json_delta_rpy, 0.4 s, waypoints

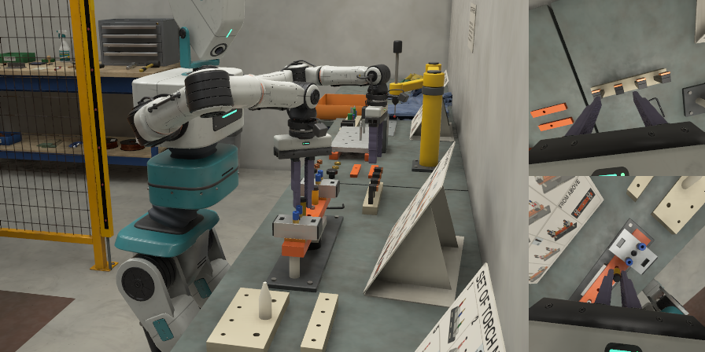R 389 -144 160, 0 0 -100, -82 -57 0, 17. L 470 428 137, 0 0 -100, -3 -100 0, 75. Base. Camera 774 -1536 649, -31 91 -28, 95 32 -1

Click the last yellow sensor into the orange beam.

{"right": {"position": {"x": -0.1, "y": -0.2, "z": -10.8}, "grip": 0.00}, "left": {"position": {"x": 0.0, "y": -0.1, "z": 0.0}}, "base": {"forward": 0.0, "left": 0.1, "turn_left": 0.0}}
